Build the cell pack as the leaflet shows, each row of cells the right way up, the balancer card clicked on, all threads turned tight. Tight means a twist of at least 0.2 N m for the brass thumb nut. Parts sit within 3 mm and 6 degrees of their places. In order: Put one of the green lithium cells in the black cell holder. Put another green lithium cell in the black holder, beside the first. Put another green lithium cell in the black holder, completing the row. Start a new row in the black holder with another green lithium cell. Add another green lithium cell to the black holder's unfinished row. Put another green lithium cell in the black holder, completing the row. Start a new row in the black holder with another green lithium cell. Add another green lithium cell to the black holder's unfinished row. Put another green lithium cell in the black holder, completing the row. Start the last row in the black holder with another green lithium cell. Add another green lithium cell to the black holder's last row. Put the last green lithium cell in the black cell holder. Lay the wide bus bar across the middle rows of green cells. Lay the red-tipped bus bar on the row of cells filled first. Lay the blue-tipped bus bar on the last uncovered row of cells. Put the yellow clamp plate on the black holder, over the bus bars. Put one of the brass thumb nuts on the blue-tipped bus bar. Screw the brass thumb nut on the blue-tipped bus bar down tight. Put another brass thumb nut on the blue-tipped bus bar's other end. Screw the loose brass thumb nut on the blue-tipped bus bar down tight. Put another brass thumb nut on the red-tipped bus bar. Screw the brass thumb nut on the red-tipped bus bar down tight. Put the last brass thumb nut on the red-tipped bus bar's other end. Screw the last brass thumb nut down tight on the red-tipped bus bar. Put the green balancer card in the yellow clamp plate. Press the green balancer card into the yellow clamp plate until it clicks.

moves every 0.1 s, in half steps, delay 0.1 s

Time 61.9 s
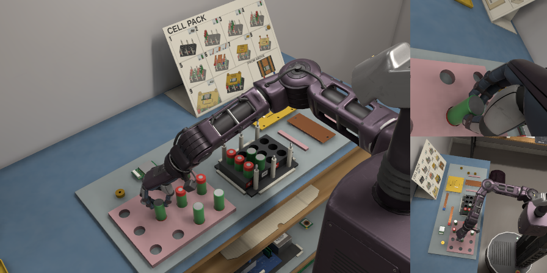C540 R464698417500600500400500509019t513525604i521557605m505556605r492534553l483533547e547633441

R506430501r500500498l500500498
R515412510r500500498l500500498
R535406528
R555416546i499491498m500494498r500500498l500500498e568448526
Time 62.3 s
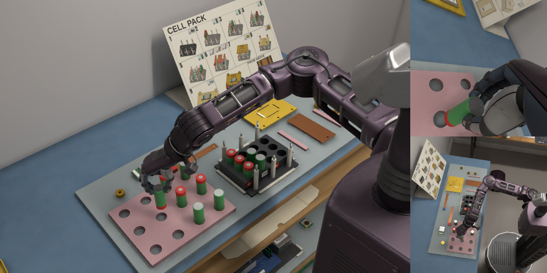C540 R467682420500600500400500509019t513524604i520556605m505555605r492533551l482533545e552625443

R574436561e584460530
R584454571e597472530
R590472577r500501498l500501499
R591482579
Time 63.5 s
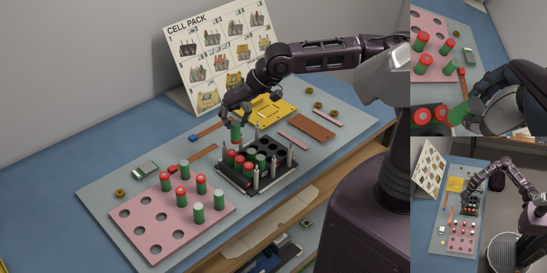C540 R514676461499600499400499509019t512524604i521556606m505555605r492534548l482534543e602626452

R516568513
R505550503e504514500
R499526497
hold
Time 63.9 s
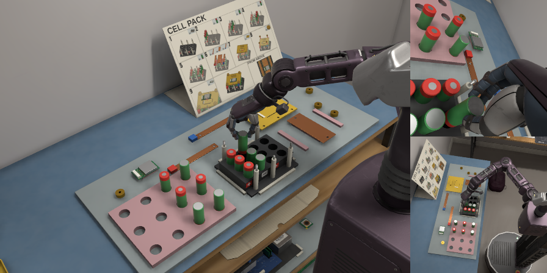C540 R518688464500600499400500509019t512524604i521556606m505555605r492534548l482534543e605632451

hold
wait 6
R500502496497502501500
R500506496496502503500
R500510496
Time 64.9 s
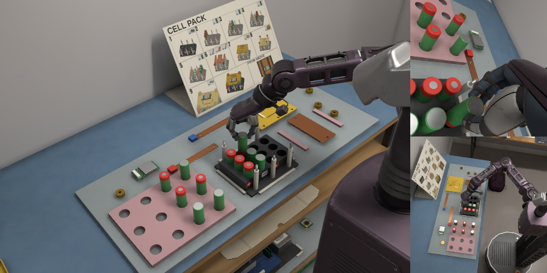C540 R518688464500600499400500509019t512524604i521556606m505555605r492534548l482534543e605631451

R499510497
R499512497
R499512497
R502512496
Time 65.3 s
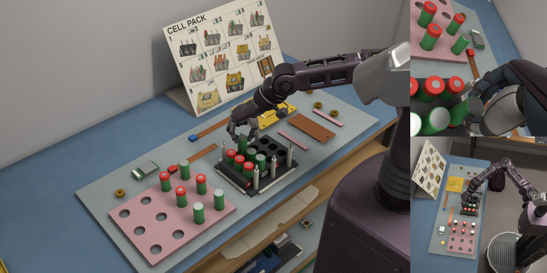C540 R518691464499600498400499510019t512524604i521556606m505555605r492534548l482534543e605633452

R501510498
R499510497
R499512497
R500512496
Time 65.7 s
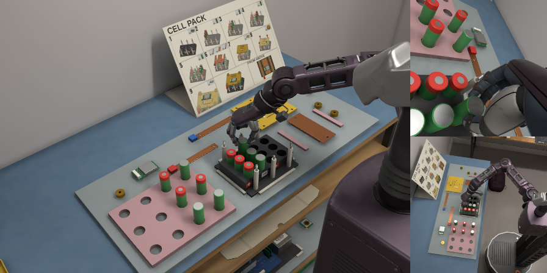C540 R518693464499600498400499510019t512524604i521556606m505555605r492534548l482534543e605634452

R499512497
R499510497
R499510497
R499510497
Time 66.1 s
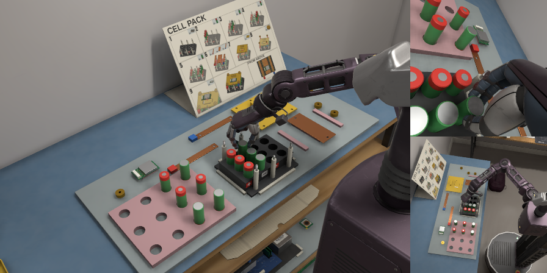C540 R518696464499600498400499510019t512524604i521556606m505555605r492534548l482534543e604635452

R499508497
hold
hold
Rt501508498i499495499m500497499r500501500
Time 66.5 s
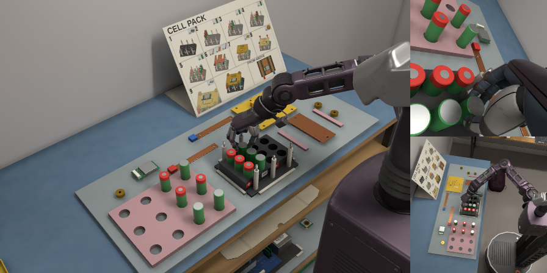C540 R518697464499600498400499510020t512523604i521556606m505555605r492535548l482534543e604636452

Rt500501500i500499500m500499500r500500499
Rt500498500i500502500m500502500r500499500
Rt500496500i500504500m500504500r500499500
Rt500494500i500507500m500507500r500500502l500500501
Rt501494500i499506500m500506500r500501504l500499503
Rt500497500i499503500r500500504
Ri499500499m500501500l501499505
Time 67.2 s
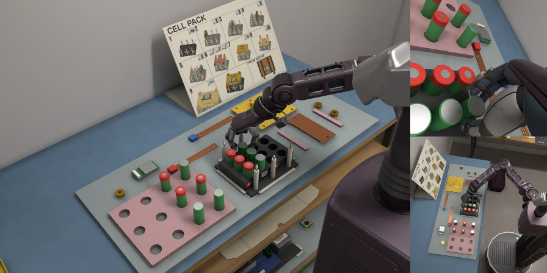C540 R518697464499600498400499510031t512518604i521562606m505561605r492534549l482534544e604636452

R499490497r500500502
R499474497r500500502
R490452493500502500500
R472436485500506500500r500500502l500500501
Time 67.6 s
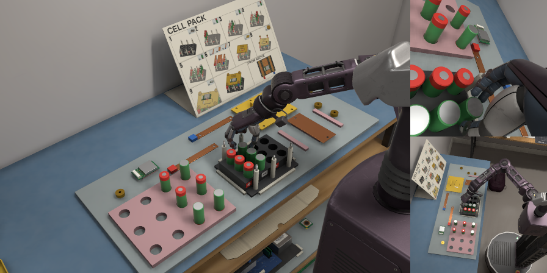C540 R518694464499600498400499510033t512517604i520562605m505562605r492534553l482533549e605634452

R446434473500512500500e456462506
R418454462501516498500r500500502e430464507
R396474453501520498500e403472506
R389494449501522498500e390482502
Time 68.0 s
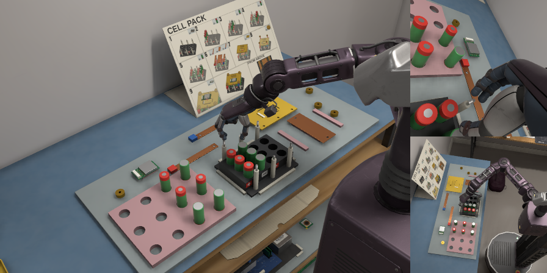C540 R506684459499600498402500518033t512517604i520562605m505562605r492534555l482533550e592628453

R388504446503522499500
R390514447503522499500
R390520447502522501500
R391528450502522501500e385516469
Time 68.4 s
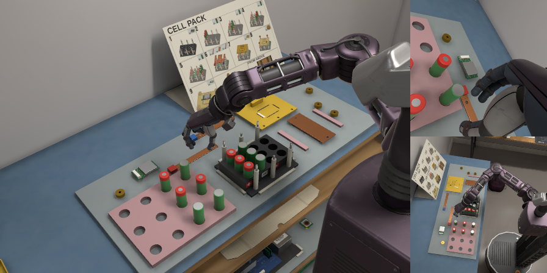C540 R487685450500600499405501531033t512517604i520562605m505562605r492534556l482533550e575627452

R402536454502518501500e392522464
R424548463502514501500e413530467
R453552477502508501500
R479548489502504501500
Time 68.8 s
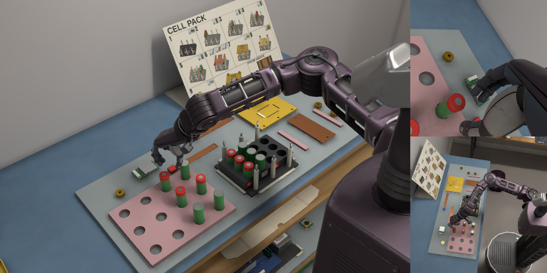C540 R467693441500600499410501543033t512517604i520562605m505562605r492534556l482533550e552632444

R496534495
R501518498
hold
hold
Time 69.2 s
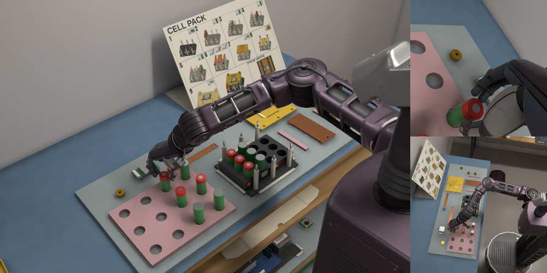C540 R466699440500600500410500544033t512517604i520562605m505562605r492534556l482533550e551635444

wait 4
R501500498
hold
hold
hold
Rt500511500i500490500m500489500
Rt500512500i500489500m500488500
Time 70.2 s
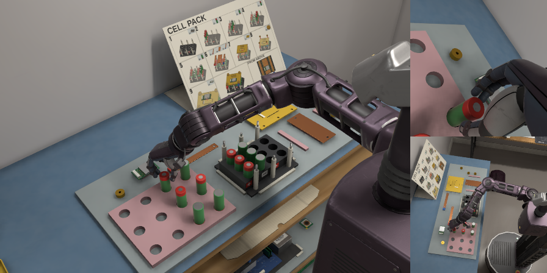C540 R466699441500600500410500544030t512518605i520561605m505560605r492534556l482533550e551636444

Rt500512500i500489500m500488500
Rt501502499i500502500m500500499
Rt501509497i499500499m500499498r500500498l500500499
Rt502515494i499497498m499496496l500500498
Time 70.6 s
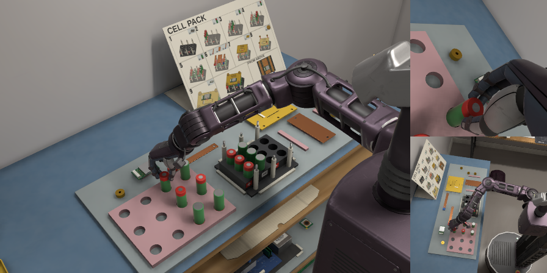C540 R466699441500600500410500544021t512522605i520557605m506556606r492534555l482533550e551636444

R500490496i499494498r500500497
R500472496t501514496i499491498m500491497l501500498
R505448498t501513497r500500498l501500498
R515426501r500500498
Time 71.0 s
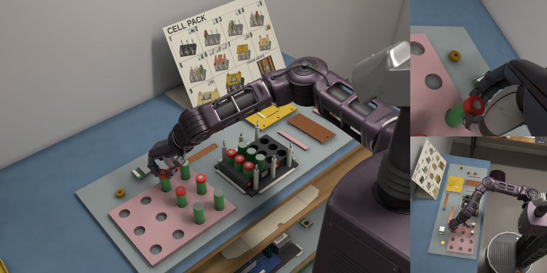C540 R466695440500600500410500544019t513524604i520556605m505555605r492534552l483533547e551633444

R535414507t501514496r500500498l500500498e540446515
R561416513e564442521
R588428518i499493498r499500498l500500498e586452526
R604446522e606466528
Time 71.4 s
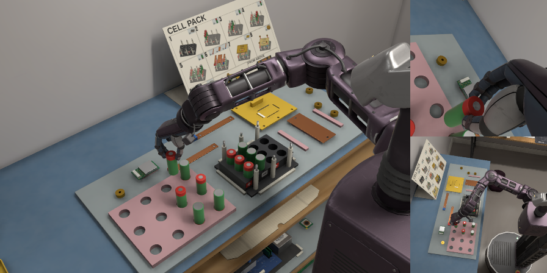C540 R476679443499600500410499544019t513524604i520556605m506555605r492534550l482533545e563623448

R612464525r500500498l500501498e613476523
R614474525498502499500
R616480525
R616484525r500501499l500501499
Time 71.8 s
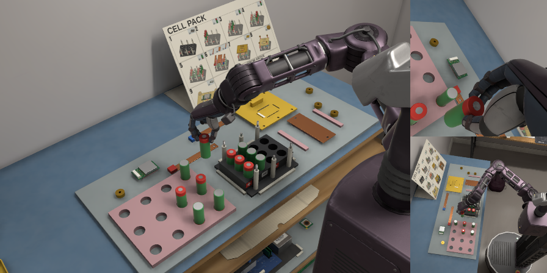C540 R498673449499600500410499544019t513524604i520556605m506555605r492534548l482534543e586620452

R616488525
R618490526
R616502525
R610520524m499493498r499501499e612530470
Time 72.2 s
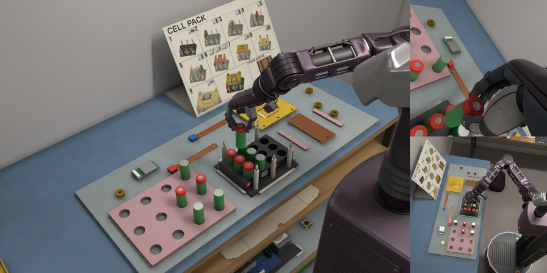C540 R521672454499600500410499545019t513524604i520556605m506555605r492535548l482535543e610623449

R596544520e597534468
R569566515e564532475
R539574508
R515562501
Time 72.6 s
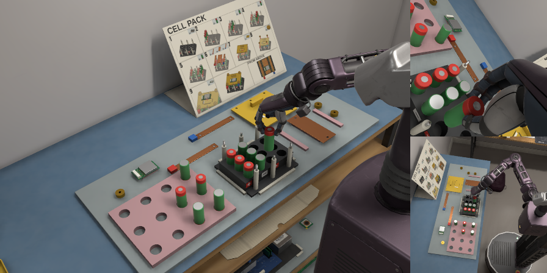C540 R536683457499600499410500544019t513524604i520556605m505555606r491535547l482535543e623630445

R503542499
R499520497
hold
hold
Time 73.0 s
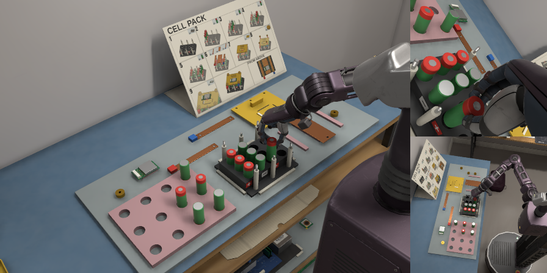C540 R536688457500600499410500544019t513524604i520556605m505555606r491535547l482535543e623631445

hold
Rt500514496r500501500
hold
R498500499
hold
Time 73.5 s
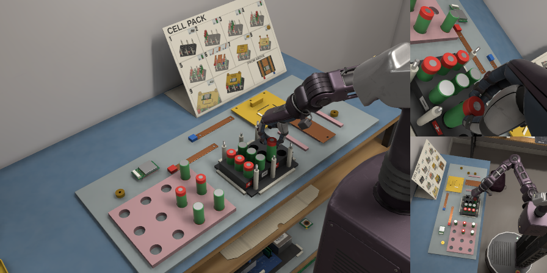C540 R536688457500600499410500545019t512524604i520556605m505555606r491536547l482535543e623631445

R496498498
hold
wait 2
R501502498502500501500
R504504497503500504500
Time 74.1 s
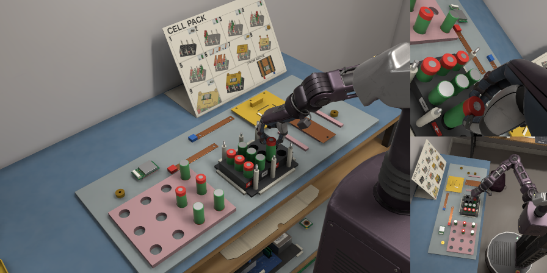C540 R536688458500600499410500545019t512524604i520556605m505555606r491536547l482535543e623631445

R505508496504500505500
R502510496
R499512497
R498512499
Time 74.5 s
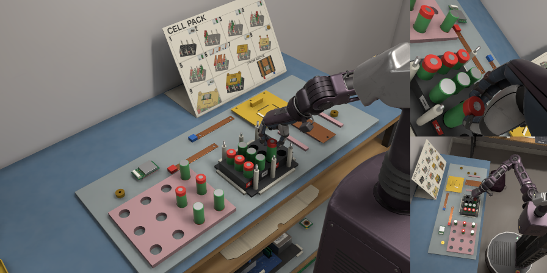C540 R537690457497600501410497544019t512524604i520556605m505555606r491536547l482535543e624633444

R498512499
R499512497
R499512497
R499512497
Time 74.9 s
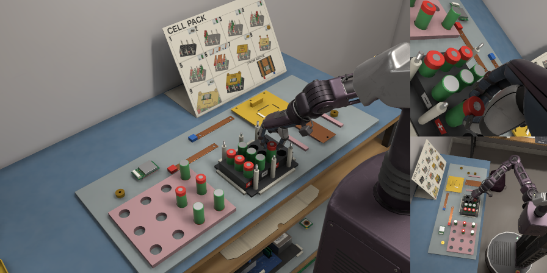C540 R537692457498600501410497544019t512524604i520556605m505555606r491536547l482535543e624633445

R500512500
R499510497
R499510497
R499512497
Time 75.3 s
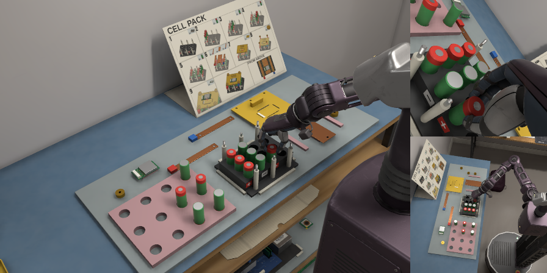C540 R537695457497600501410497545019t512524604i520556605m505555606r491536547l482535543e624634445

R498512499
R499510497
hold
R499502497
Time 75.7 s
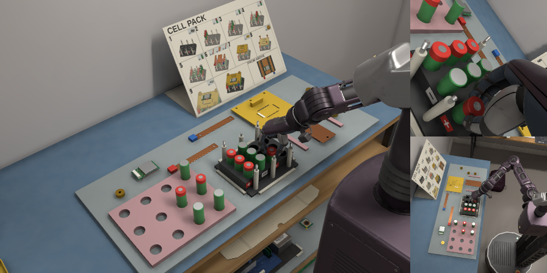C540 R537697458497600501410497544019t512524604i520556605m505555606r491536547l482535543e623635445

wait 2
Rt501513496
Rt500506499i499497499m500497499
Rt500499500i500501500m500501500
Rt500497500i500503500m500503500
Rt500496500i500505500m500505500
Rt501494500i500506500m500507500r500500501l500499502
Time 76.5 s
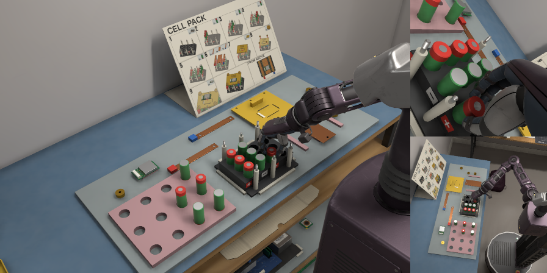C540 R537697457497600502410497544023t511522604i520558605m505557606r491536547l482535543e623635445

Ri500504500r500500503l500499504
Rt501497500i500501500m501503500r500499503
Rr500498505
R499488497m501499499r500499503l501499503
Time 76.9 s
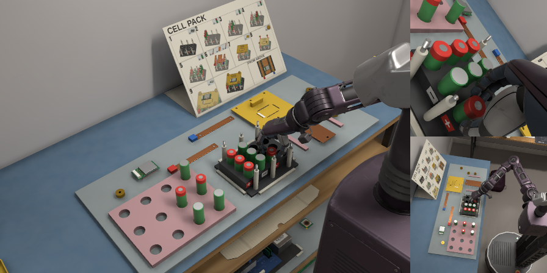C540 R537697457497600501410497544033t512517604i520562605m505563606r491535550l482534546e623635445

R499470497r500500503
R484452491500496500500r500500502l501499502
R463440480500492500500l500500502
R436448467501488498500r500500501
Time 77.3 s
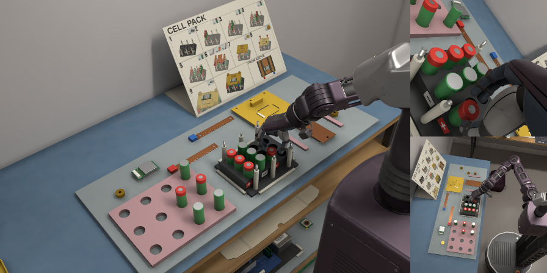C540 R536693457497600501410497544033t512516604i520562605m506562605r491535553l482533549e623634445

R412464457501486498500r500500501e417468530
R396482448499484497500
R393494446498482499500
R394502444498480499500r500499501
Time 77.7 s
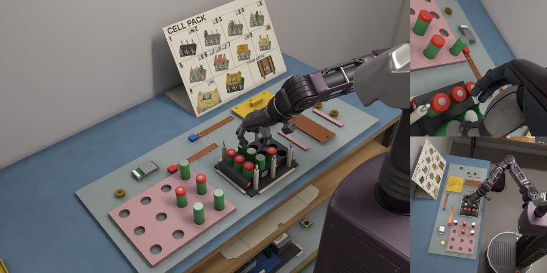C540 R518685448499600501406498534033t512516604i520562605m506562605r492534555l482533550e603627451

R395504445500480500500
R395508443500480500500e384494503
R395508443500480500500
R395516445500482500500
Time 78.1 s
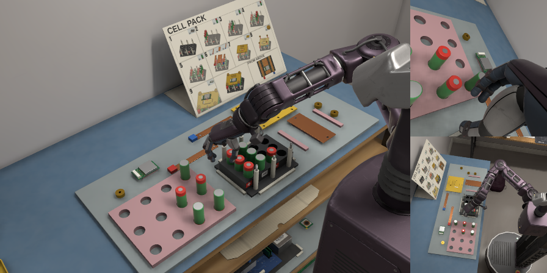C540 R498686438500600500402499521033t512516604i520562605m506562605r492534556l482533550e581626452

R399522447500484500500
R416534457500486500500
R437546466500490500500
R463548480502494501500e461528488
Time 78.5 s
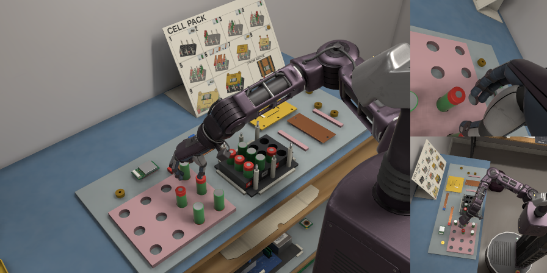C540 R480691429501600500401501511033t512516604i520562605m506562605r492533556l482533550e563631449

R485542490e481522494
R499526497
R501510498
hold
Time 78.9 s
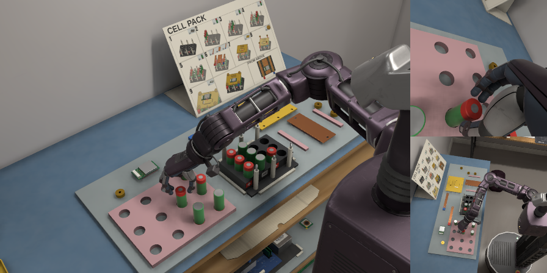C540 R477698427500600501400500509033t512516604i520562605m506562605r492533556l482533550e560634448

hold
Rt500502500i500498500m500498500
Rt500512500i500488500m500489500
hold
Rt500509500
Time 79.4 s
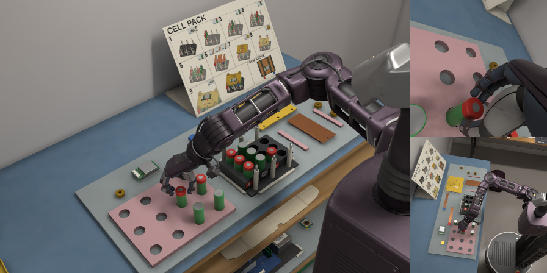C540 R476699427500600501400500509022t512521605i520556606m506556605r492533556l482533550e560634448

Rt501505498i499500499m499501499r500500499
Rt502511496i499498498m499499498r500500498l501500498
Rt502515494i499495497m499497497r500500497
R499488497t501513496i499493498m500495498
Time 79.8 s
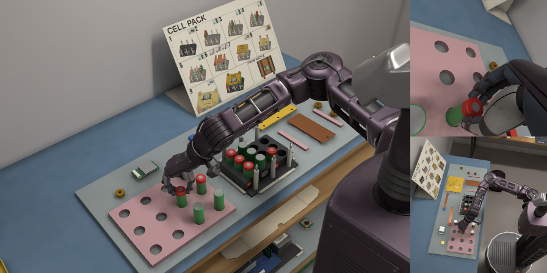C540 R477699427500600501400500509020t513524604i520557605m505556605r492534555l482533549e560634448

R499470497t501513497i498490498m500493498r500500498l501500498
R503442499r500500498
R508420502r500500498l500500498
R525410513t501514496r500500498l500500498
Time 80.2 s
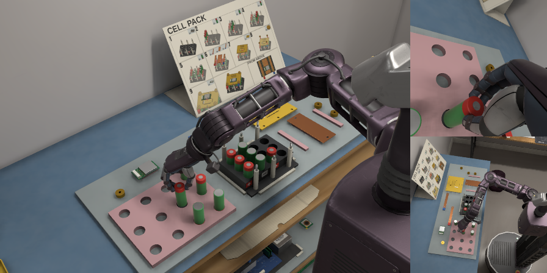C540 R477692427500600501400500509019t513523604i520556606m505555605r492533552l483533547e562629448

R545410527e556446510
R566426543m500495498r500500498l500500498e581456514
R579444552e593472514
R589464558e602490513
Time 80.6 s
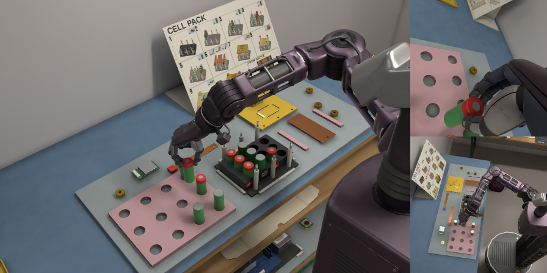C540 R486676434500600501400500509019t512523604i520556606m505555605r492533550l482533545e576621451

R595476561r500501498l500501499e607500508
R596482562e608506502
R595488563e602512496
R595492563e601518491
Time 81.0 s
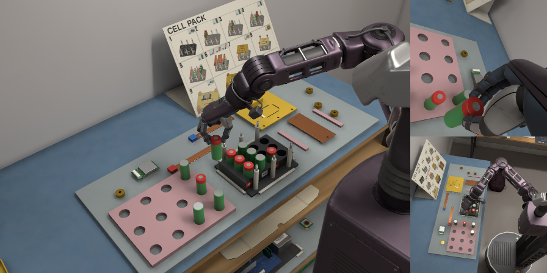C540 R504671446499600501400499509019t512523604i520556606m505555605r492534548l482534544e596621452

R594500562e596522486
R593516560e585524482
R588532557r500501499l500501499
R567554544
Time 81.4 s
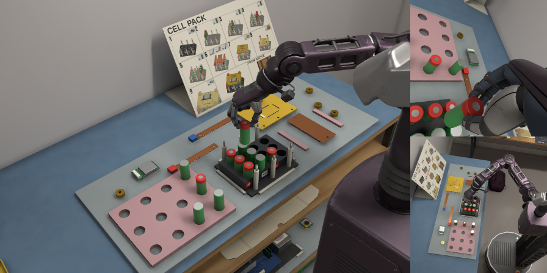C540 R523673459500600501400500509019t512523604i520556606m505555605r492534548l482534544e614626448

R544570528
R522570514
R507556504i499491497r499501500
R500532500
